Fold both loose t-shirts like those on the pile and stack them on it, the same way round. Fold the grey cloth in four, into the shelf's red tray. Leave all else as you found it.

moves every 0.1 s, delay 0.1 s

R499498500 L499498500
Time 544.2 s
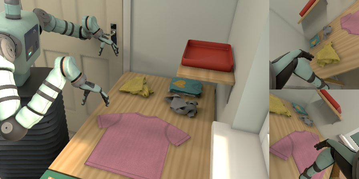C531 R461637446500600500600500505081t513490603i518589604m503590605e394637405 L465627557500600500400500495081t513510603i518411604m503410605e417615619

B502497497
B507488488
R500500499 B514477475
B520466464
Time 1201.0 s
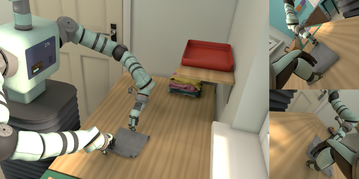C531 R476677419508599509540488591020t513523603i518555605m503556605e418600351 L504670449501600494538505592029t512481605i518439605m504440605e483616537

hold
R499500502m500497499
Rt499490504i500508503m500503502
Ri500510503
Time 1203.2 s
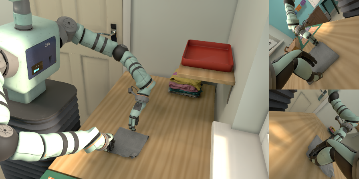C531 R477678419508599510540488591000t513539602i518545604m503546604e418601351 L504670449501600494538505592029t512481605i518439605m504440605e483616537

Rt502508497
hold
Rt501496503i501499501m500498502
Rt501497503
Ri500498501m500497501
Rt501502501i500496500m500495500
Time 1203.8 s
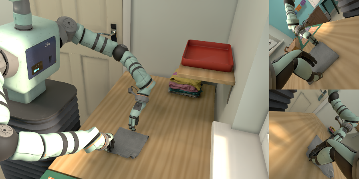C531 R477677419508599510540487591000t512537604i518545605m503544605e418601351 L504670450501600494538505592029t512481605i518439605m504440605e483616537

Rt501503500i500495499m500495500
Ri500494499m500495500
Ri500494498
R499502500t501504499m500498499
Rt501508497i499494498m501496498
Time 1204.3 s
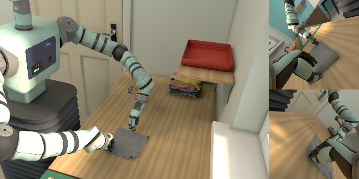C531 R477677420508599510540487591000t512537605i519543606m503540606e418601351 L504670450501600494538505592029t512481605i518439605m504440605e483616537

Rt502514494i498491496m501495497
Rt502518492i498489495m501493496
hold
Rt503515494
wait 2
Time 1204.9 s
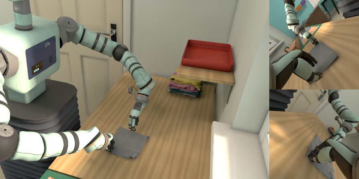C531 R477677419508599510540488591000t512541604i519541605m503539605e418601351 L504670450501600494538505592029t512481605i518439605m504440605e483616537

L499501500497501502500
L499505499494501503500
L499506499494501503500
L499506499494501503500
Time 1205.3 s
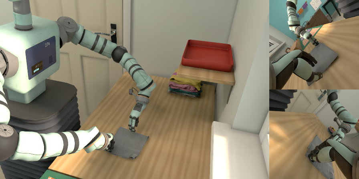C531 R477677419508599510540487591000t512541604i520541605m503539605e418601351 L504671449498599488539512591029t512481605i518439605m504440605e482618537

L498506499493501503500
L498506499493501503500
L499506500494501503500
L499505500494501503500
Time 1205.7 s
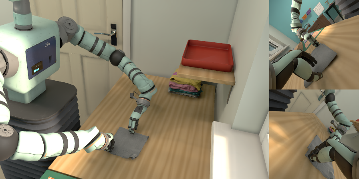C531 R477677419508599510540488591000t512541604i520541605m503539605e418601351 L503675448493597478540523589029t512481605i518439605m504440605e479623537

L499503499
L499500500499500501500
hold
hold
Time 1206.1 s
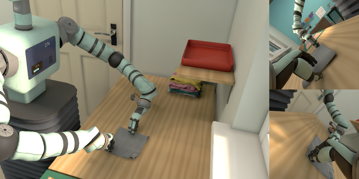C531 R477677419508599510540488591000t512541604i520541605m503539605e418601351 L503676448490596474540528587029t512481604i518439605m504440605e477625536

R499501501 Lt501500500
R500501503
R500500503
R501500503e505499503
R501500504t502508496i498494497m500498498
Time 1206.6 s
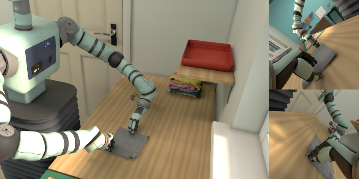C531 R477677420508599510540488591000t512541604i520540605m503539605e419601352 L503676448490596474540528587029t512481604i518439605m504440605e477626536

R501500504t501500499i498498499m500502500 Lt501501500
R501500504t501492501i498506501m500508501
R501500504t501493501i498504501m500505501
R500500504t502490501i499506500m500508501
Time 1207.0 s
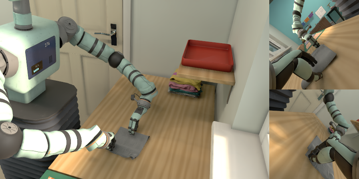C531 R478677421508599510540488591000t511539603i519542605m503541605e420600353 L503676448490596474540528587029t512481604i518439605m504440605e477625536

R500500504t502491501m500504500
R500500504t502490501i500506500m501504500
R500500504t502491501i500502500
Rt502492501m500501500
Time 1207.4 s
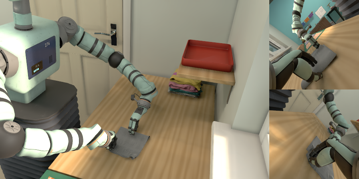C531 R478677423508599510540488591002t512533603i518548605m503548605e421600353 L503676448490596474540528587029t513481604i518439605m504440605e477625536

Rt502500501i500498500m500499500 Lt501501501
Rt502508498i500495498m500497499
Rt502514496i500491497m500495498
Rt502514495
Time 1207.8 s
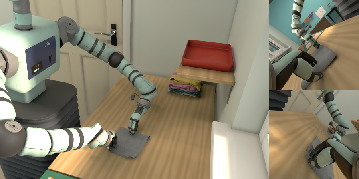C531 R479677423508599510540488591003t513532603i518547605m504548605e422600354 L503676448490596474540528587029t513481605i518439605m504440605e477625536

hold
Rt501507498i499495498 L499500500
Rt501505498i499496498
R499496501t501503499i499497499 Lt501502500
R499493501t501499501i500499500m500502501
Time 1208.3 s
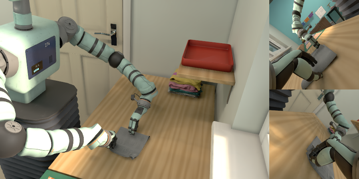C531 R478677423508599510540488591000t512538602i518544604m504544603e422600354 L503676448490596474540528588029t513481605i518439605m504440605e477625536

R499490500t500491502i500505501m500506502
R499489500t500492502m500505502
R499489501t500490502i500507501m500507501
R499489501t500495501i500503501m500502500
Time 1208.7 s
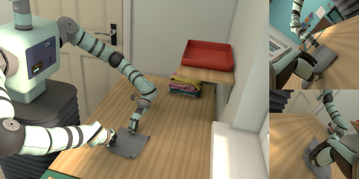C531 R478674423508599510540488591003t512532604i518548605m504549605e422598353 L503676448490596474540528588029t513482605i518439605m504440605e477625536

R496486496500504500500t500494500i500505500m500505500
R492482489500510501500t500499500i500501500m500501500
R489480486500513501500t500496500i500504500m500504500
R487480486500514501500t500499500i500501500m500501500
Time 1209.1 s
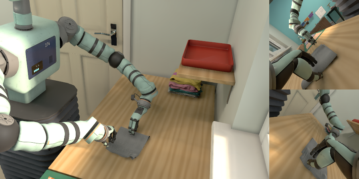C531 R477668421508599509547488588014t512526604i518553605m503553605e420591350 L503676448490596474540528588029t513482605i518439605m504440605e477625536

R487480485500514501500t500496500i500504500m500504500
R488479485500515501500t500499500i500501500m500501500
R488479485500515502500t500496500i500503500m500503500 Lt500501500
R489479485500515501500t500499500i500501500m500501500
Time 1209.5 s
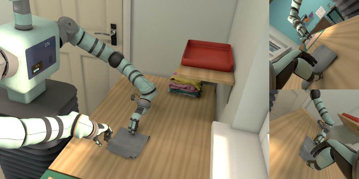C531 R472659413509599507565489575020t512523604i518556605m503556605e409585344 L503676448490596474540528587029t513482605i518439605m504440605e477625536

R489480485500514501500t500496500i500503500m500503500
R488480485500514501500t501500500i500501500m500501500
R488480485500515501500t501496500i500503500m500503500
R488480485500514502500
